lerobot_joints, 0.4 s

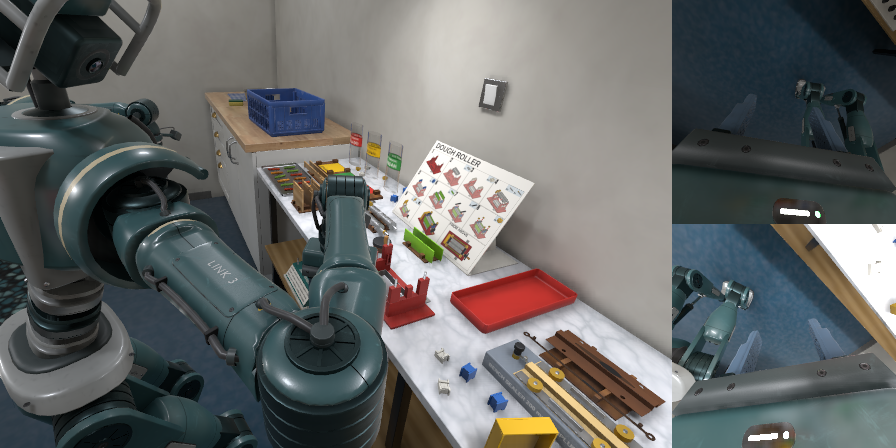R joints 92 96 -90 139 -88 91 12, 270 -347 179, 0 1 -100, 51 -86 -1, 66. L joints 118 96 -114 139 -89 95 -137, 271 350 179, 0 0 -100, 0 -100 0, 74. Torso joints 402. Base. Camera -88 -655 597, 66 59 -48, 68 -73 4
{"right_j1.pos": 92.3, "right_j2.pos": 96.2, "right_j3.pos": -89.9, "right_j4.pos": 139.3, "right_j5.pos": -88.0, "right_j6.pos": 91.1, "right_j7.pos": 12.1, "right_grip.pos": 60, "left_j1.pos": 118.0, "left_j2.pos": 96.4, "left_j3.pos": -114.2, "left_j4.pos": 138.7, "left_j5.pos": -89.2, "left_j6.pos": 94.7, "left_j7.pos": -137.0, "left_grip.pos": 67, "t1.pos": 402.4, "forward.pos": 0.0, "left.pos": 0.0, "turn_left.pos": 0.0}

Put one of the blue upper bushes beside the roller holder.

{"right_j1.pos": 92.3, "right_j2.pos": 96.2, "right_j3.pos": -89.9, "right_j4.pos": 139.2, "right_j5.pos": -88.0, "right_j6.pos": 91.1, "right_j7.pos": 12.1, "right_grip.pos": 60, "left_j1.pos": 118.0, "left_j2.pos": 96.5, "left_j3.pos": -114.2, "left_j4.pos": 138.7, "left_j5.pos": -89.2, "left_j6.pos": 94.7, "left_j7.pos": -137.0, "left_grip.pos": 67, "t1.pos": 402.4, "forward.pos": 11.3, "left.pos": 69.0, "turn_left.pos": -7.4}
